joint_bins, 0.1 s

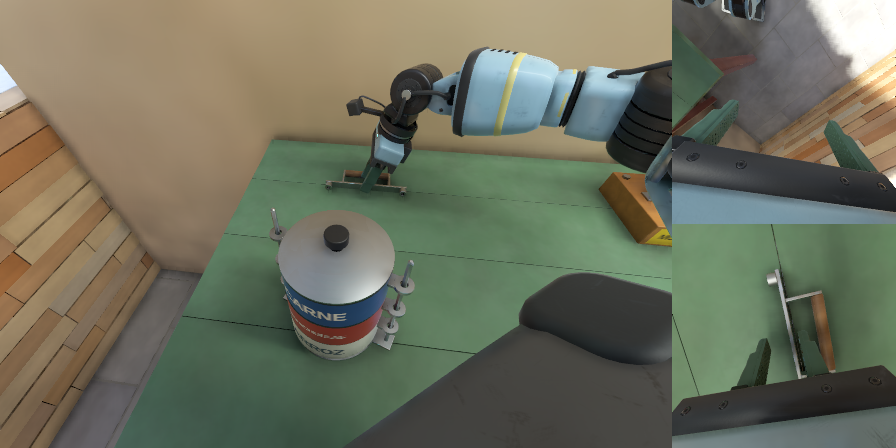R joints 127 56 -103 84 -78 64 -28, 614 -340 35, 20 26 -95, 80 -60 0, 37. L joints 38 112 28 123 -53 103 -138, 327 376 288, 0 0 -100, 0 100 0, 110. Torso joints 317. Base. Head -29 47. Camera 211 -39 437, 59 -33 -74, -49 -87 0

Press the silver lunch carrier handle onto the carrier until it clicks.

129 119 127 113 129 139 123 85 128 128 128 128 128 128 128 255 128 128 128 128 128 128
